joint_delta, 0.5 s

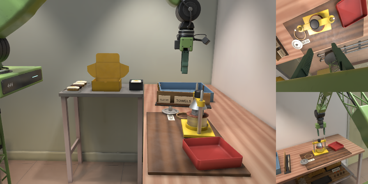R joints -1 43 97 0 40 6, 895 8 1100, -1 0 -100, -10 -100 0, 58. Torso joints 816. Base. Camera 734 -918 1237, -4 97 -24, 100 4 0

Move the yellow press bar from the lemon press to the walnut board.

R497573400500522504500 B500500500
